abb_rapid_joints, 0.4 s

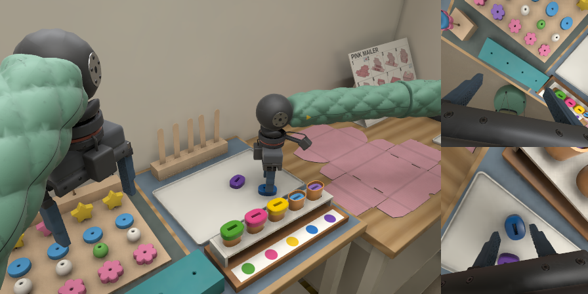R joints 68 54 -74 100 -103 90 14, 788 -341 43, 0 0 -100, -50 86 0, 54. L joints 93 34 -83 90 92 -99 56, 858 124 274, 0 0 -100, 0 -100 0, 110. Torso joints 689. Camera 519 324 601, 45 -71 -54, -85 -53 -1
T_ROB_R: MoveAbsJ [68.4,54.4,-73.7,100.4,-102.7,90.4,14.0], vmax, fine, tool0;
T_ROB_R: g_MoveTo 53.6;
T_ROB_L: MoveAbsJ [93.2,33.9,-82.7,89.6,92.2,-98.9,56.0], vmax, fine, tool0;
T_ROB_L: g_MoveTo 110.0;
Set_torso [689.4];

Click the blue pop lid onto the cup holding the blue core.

T_ROB_R: MoveAbsJ [67.6,54.2,-74.0,100.2,-103.3,89.5,13.9], vmax, fine, tool0;
